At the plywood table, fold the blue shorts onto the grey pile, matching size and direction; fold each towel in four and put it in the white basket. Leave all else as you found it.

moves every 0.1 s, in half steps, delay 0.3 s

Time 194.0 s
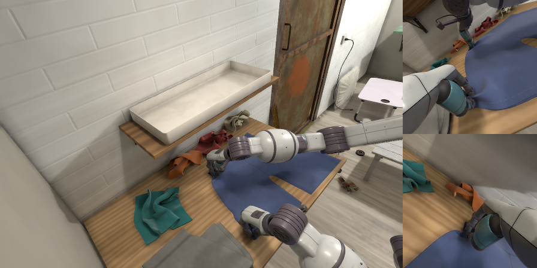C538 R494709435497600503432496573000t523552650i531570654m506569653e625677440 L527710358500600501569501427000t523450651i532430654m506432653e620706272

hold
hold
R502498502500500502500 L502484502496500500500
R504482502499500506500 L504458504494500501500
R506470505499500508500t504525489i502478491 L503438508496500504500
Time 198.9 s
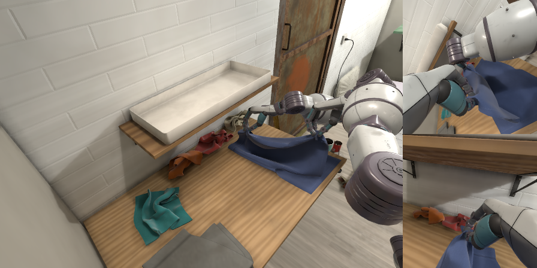C538 R539679478452587487434474570000t524553651i534569655m505567653e688686487 L601655429472592473568500427000t523449651i532429655m507432653e582605321

R502498502
L500500500
hold
hold
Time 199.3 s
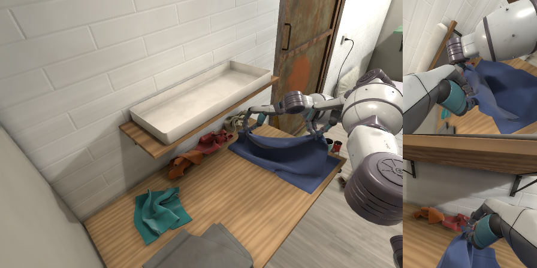C538 R539679478452587487434474570000t524553651i534569655m505567653e687686487 L601655429472592473568500427000t523449651i532429655m507432653e581606321

hold
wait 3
R498498498 L493496493
R495498493498498502500 L485494486498498502500
R495496491498498504500 L480492480
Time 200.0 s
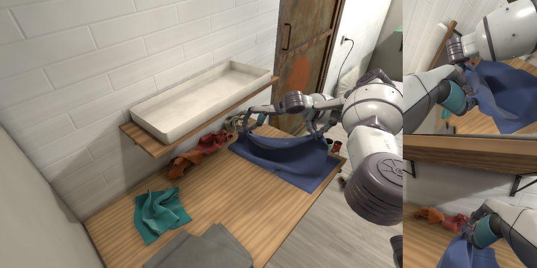C538 R539679478452587487434474570000t524553651i534569655m505567653e688685487 L601655429472592473568500427000t523449651i532429655m507432653e581606321

R495498491498500504500 L482494480498500504500
R495498493498500504500 L482492480498500504500
R495498491 L480492482496500504500
R495496491498498504500 L478492482496500504500
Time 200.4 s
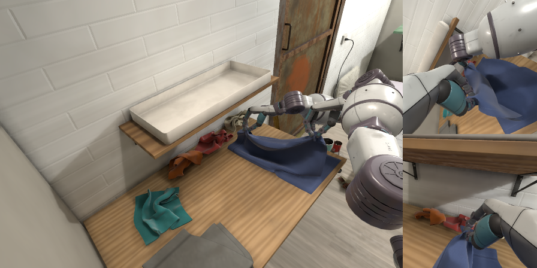C538 R538679477451586485433474570000t524553651i534569655m505567653e687686487 L598654426471592472569500427000t523449651i532429655m507432653e581605319

R493496489496498504500 L478494480
R493498491496498504500 L478494478498500504500e497486476
R493498491496498504500 L476494475498498504500
R495500493495498506500 L476496477496498504500
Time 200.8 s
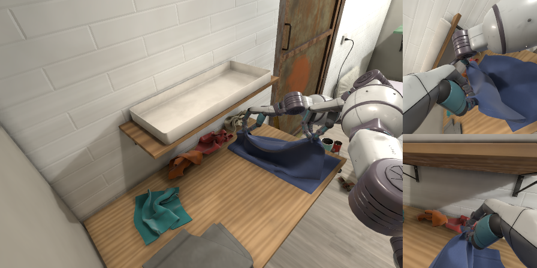C538 R537678475449585483434474570000t524553651i534569655m505567653e687687486 L593652422468590470569500427000t523449651i532429655m507432653e580604315

R496500496493498507500e508504499 L474500477
R496500496493498509500 L474502475498500504500
R496500496493498509500 L474502475498500504500
R498504496493498507500 L474502475498500504500
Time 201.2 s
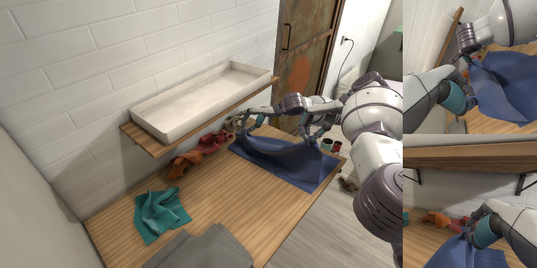C538 R536678473447582480433474570000t524553651i534569655m505567653e686688485 L588651417467589468569500428000t523449651i532429655m507432653e579602310

R500504500493498507500 L474504477496500502500
R504506504491496509500 L485514486496500504500
R505508507491496509500 L496524496496500504500
R509508509493498505500 L507528507495502506500
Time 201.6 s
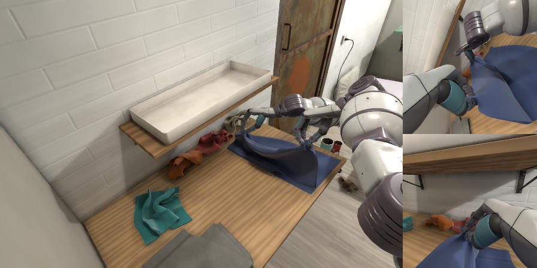C538 R535678472443578475434474570000t524553651i534569655m505567653e688690484 L583652412465587466569500428000t523449651i532429655m507432653e579602304

R509508509494498503500 L513526511e502504520
R507508509 L517524514498502504500e503498524
R507508507496500504500 L518520516498504504500e503500524
R507506507496500504500 L520518518498506504500
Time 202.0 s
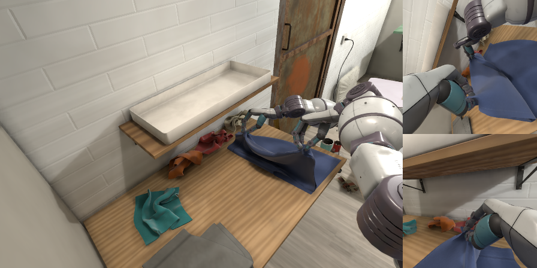C538 R536679473440574469433475570000t524553651i534569655m505567653e692692484 L582656412462585464569500427000t523449651i532429655m507432653e578603304

R509508507494498501500 L520520516498504502500
R507506509496498502500 L518518518498504502500
R507506509496500502500 L516516518498504502500
R507506507496500502500 L516516516498504502500
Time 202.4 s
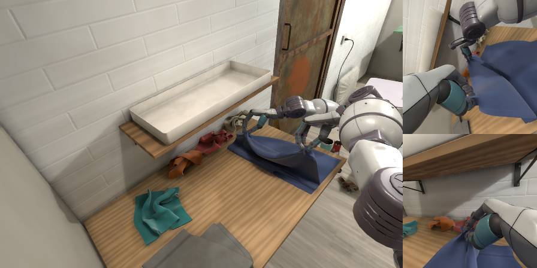C538 R537681475438571467433476571000t524553651i534569655m505567653e696692484 L586661415459583463566500425000t523449651i532429655m507432653e579603309

R505504507496498502500 L517516514498504502500t502473488
R504502504 L511510507
R502500502498500502500
hold
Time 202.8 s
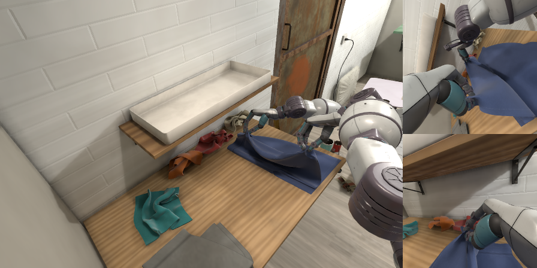C538 R539682476438570464433477571000t524553651i534569655m505567653e698692484 L589664418457582463565500424000t523448651i532429655m507432653e580605314

R500500498500500500500
hold
hold
R500500500
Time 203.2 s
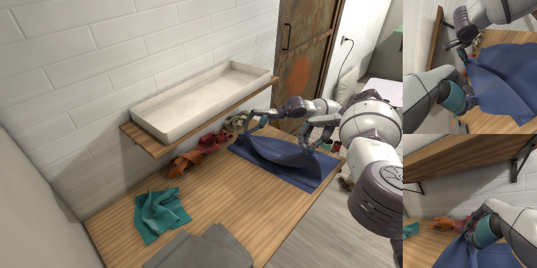C538 R539682477438569463433478571000t524553651i534569655m505567653e699692485 L590665419456582463564500423000t523448651i532429655m507432654e580606315

R500500498
L500500500
hold
hold
hold
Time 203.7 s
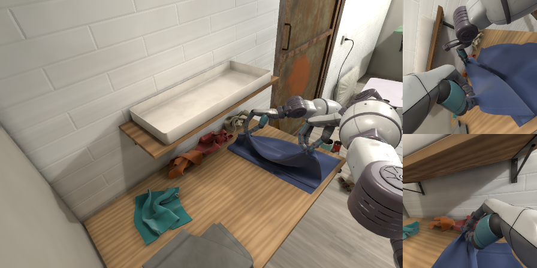C538 R539682476438569463433478571000t524553651i534569655m505567653e699692485 L590665419456582463564500423000t523448651i532429655m507432654e580606315

hold
R504504504498500502500 L509506509500502502500
R507508509494500503500 L516514516498504502500
R511510513492498503500 L522518520498504504500
R513510513492498503500 L522518520498504504500
R513510511492498503500 L522518520498504504500
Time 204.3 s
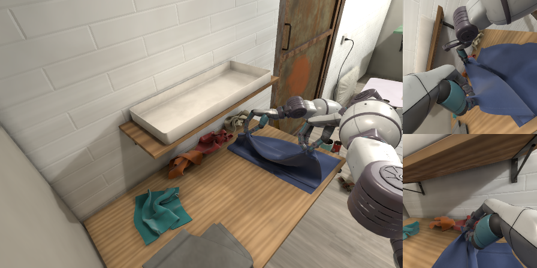C538 R539682476438568462433478571000t524553651i534569655m505567653e700692485 L591666419456582463564500423000t523448651i532429655m507432654e580606316

R511512509491498505500 L522520518498504502500e509500531
R511510513491498505500 L522518520498504502500e509502531
R511510513492500503500 L522518522498504504500e505530527
R513512513492500503500 L524520523498504504500e507552529
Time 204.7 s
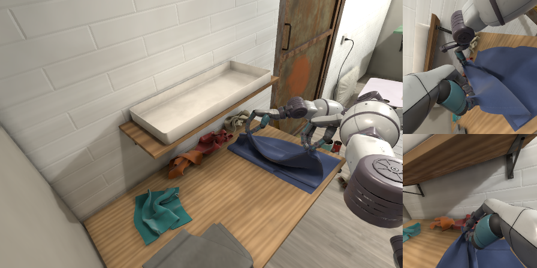C538 R542684479437565458433481571000t524553651i534569655m505567653e704693485 L595669424453580463561500421000t523448651i532429655m507432654e582608322

R511514511491498505500 L526524523498506504500e507546527
R511512513491498505500 L524524523e509546527
R513514513490498503500 L526526523498504504500e509554525
R513516513492498503500 L526526521498504504500e511550525
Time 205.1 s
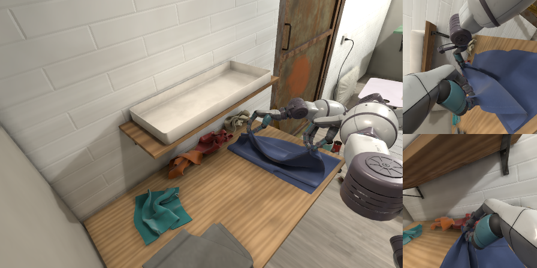C538 R544687481435560454433483572000t524553651i534569654m505567653e708693486 L600673428450579463559500419000t523448651i532429655m507432654e583613329

R513516513492500503500 L524526521498506504500e513546526
R513518511490500503500 L524528523i497523490e515552526
R513516509490498503500 L526528523500504504500e517546528
R513518511492498503500 L526528523498506504500e519544528
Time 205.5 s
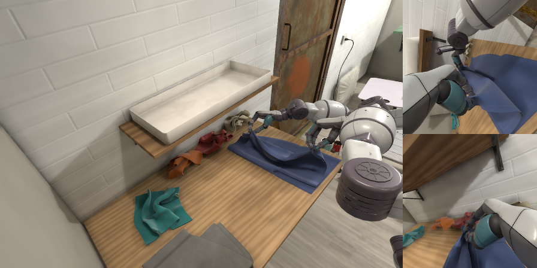C538 R547690484434555449432486572000t523553651i534569654m505567653e713693487 L605679433447577464556500417000t523448651i532429655m507432654e586625336

R513518511492500503500 L526528523498506504500e520558522
R511516511492500503500 L524528523498504504500e522566520
R511518511492498503500 L526528523500504504500e524562521
R511516511492498503500 L524528523500504504500e526562519
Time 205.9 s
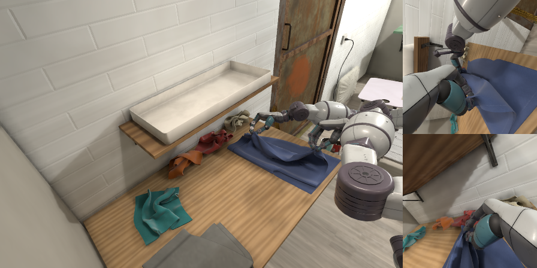C538 R549693486433550445432489572000t523553651i534569654m505567653e716692487 L610684438444575465554500416000t522448651i528428655m506432653e589633340

R513516511490500503500 L524528521498504504500e528564517
R511518509490500501500 L522528518498504504500e529562515
R511518511492500503500 L520528518500504504500e529560513
R509516509492500503500 L520528518500504504500e531560511
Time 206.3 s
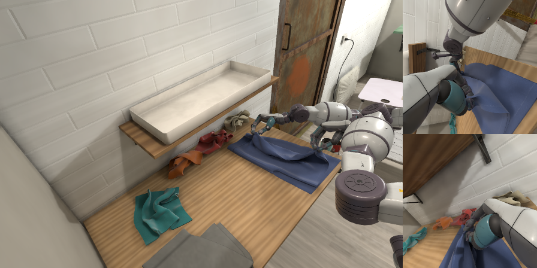C538 R551696488433545442432491572000t523553651i534569654m505567653e719691488 L615690442442574466551500414000t522448651i528428655m506432653e594646344

R509516509492500503500 L520526518e533558511
R509516509492500503500 L520524518498504502500e535556510
R509516509492500503500 L518526516498504504500e535556508
R509514509494498503500 L518526516e535554508
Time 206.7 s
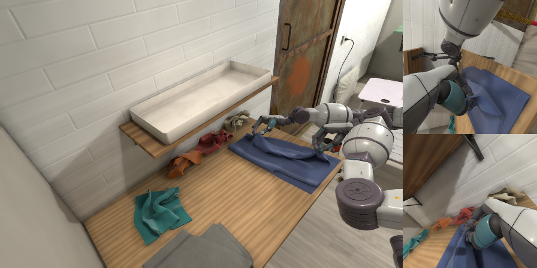C538 R554699490432540439432495573000t523553651i534568654m505567653e722690489 L619695446439572466549500413000t522448651i528428655m506432653e600659347

R507514507494498501500 L518526516500502504500e536552506
R507516509492500501500 L518524516500504502500e538552506
R507514507492500503500e507506495 L517522514500504502500e536548504
R506510505e506502497 L511514509e524530502
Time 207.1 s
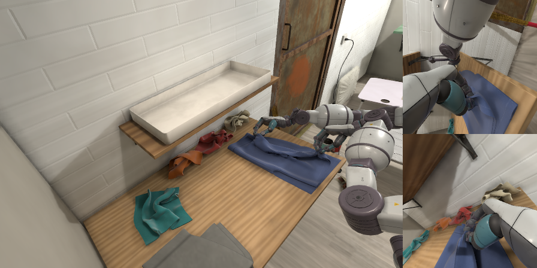C538 R556702492431535436431498573000t523553651i534568654m505567653e724690489 L624701450438571466547500412000t522448651i528428655m506432653e610673350

Re502498500
hold
hold
hold
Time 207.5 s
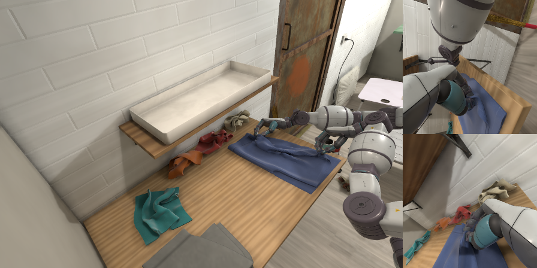C538 R557704493431531435431500573000t523553651i534568654m505567653e725690488 L627705453436570467546500411000t522448651i528428655m506432653e614680350

L500500500
hold
L500500498
hold
hold
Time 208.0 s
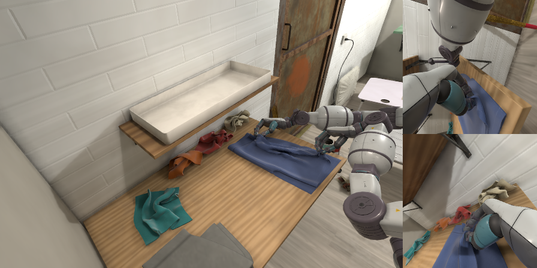C538 R557704493431531435431500573000t523553651i534568654m505567653e725690488 L627705453436570467546500411000t522448651i528428655m506432653e615680350

hold
R500500504t502523490i495481492m501493497 L502502498t503476489i501521491m500507496e508510499
R497502508t500511496i495489495m501497499 L506504497t501488495i501513495m500503498e514518497
R495502510t499494501i496501499m500505501 L509504495t499505501i501501499m500495501e512516499
R495502510t499492502i497502500m500504501 L508502497t498508502i500499500m500496501e508508501
R495502510t500487502i498506500m500507501 L508504497498500502500t498512502i500496500m500492501e510512501
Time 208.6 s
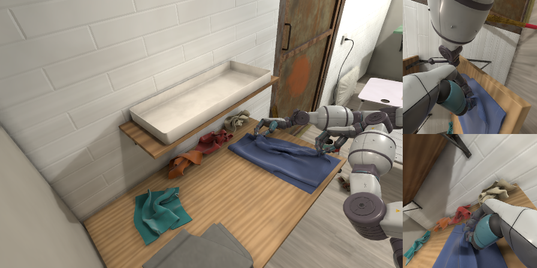C538 R557704493431531435431500573000t523553651i534569654m505567653e725690488 L627705453436570467546500411000t522448651i529428655m506432653e615681350

R497500510t500490502i499505501m500503501 L509504495i500497501m499496501e514518499
R497502510500502498500t500493501i500506500m500505500 L509502495i500496500m500495500
R495498510t500499500i500502500m500502500 L508498497t500501500i500499500m500499500
R495498510500500500500t500497500i500504500m500505500 L508498497t501503500i500495500m500496500
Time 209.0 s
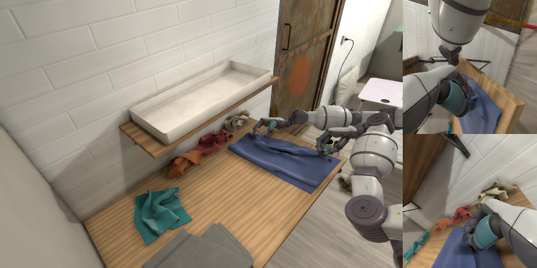C538 R556705495431531435431500573006t521545652i530571654m506572654e723691488 L628705452436569467546500411008t521456653i530427655m506427654e617683349

R495500508t500499500i500501500m500501500 L508500497t501501500i500499500m500499500
R497500510t500496500i500504500m500504500 L506498497t500504500i500496500m500496500e508510499
R497496510t500499500i500501500m500501500 L506496497500498498500t500501500i500499500m500499500e514516499
R503488508509500495500t500496500i500505500m500505500 L506488501503496494500t500504500i500496500m500496500e514514501
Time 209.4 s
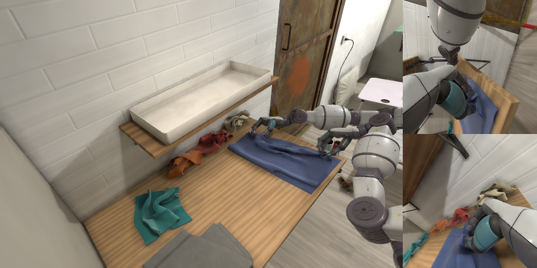C538 R555705497431531435432500573017t521539653i529577654m506577654e722691488 L630705451436569467546500411017t521461653i530423655m506423654e619685349

R510478505517502490500t500499500i500501500m500501500 L506478505505494490500t500501500i500499500m500499500
R513472507524502486500t500495500i500504500m500504500 L503468506507494489500t500504500i500496500m500496500
R516472504524500486500t500499500i500501500m500501500 L503468506507494489500t500501500i500499500m500499500
R516472504524500484500t500495500i500505500m500505500 L499468506507492489500t500504500i500496500m500496500
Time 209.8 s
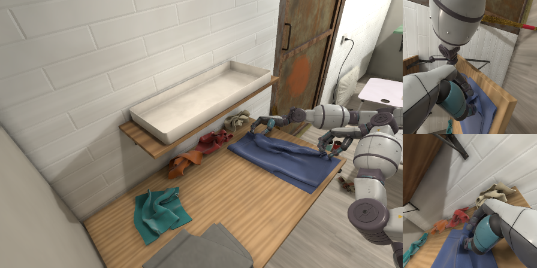C538 R554704499431533435431500573023t521536653i529580655m506580654e722690489 L632704451437571467547500412024t521464653i530420655m506420654e621688349

R516470504526500485500t500493500i500507500m500507500 L498468504507492487500t500506500i500494500m500494500e495486510
R516468500528502483500t500490500i500510500m500510500 L496468502509492487500t500510500i500491500m500490500e483478504
R519468494528504481500t501490500i500510500m500510500 L490468499509492487500t500511500i500490500m500489500e482480500
R519468490528504481500 L488472495510494485500e485488494
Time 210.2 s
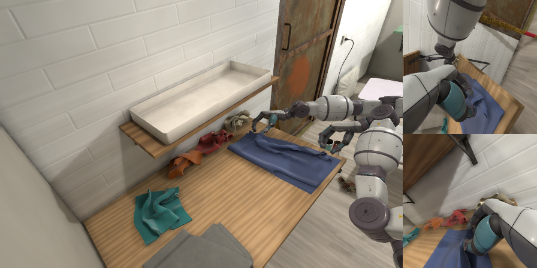C538 R558699500435550443432494573030t521533653i529583655m506583654e725678497 L632698452445577468551500414030t521467653i530417655m506417655e623688351

R519468488526504481500t500496500 L488470495510494485500e485490492
R517470488526504483500 L488472495510494485500m500499500e485490492
R517470490526504483500 L488472497509492487500e485488492
R515474490524504482500 L488474497509492487500e485488492
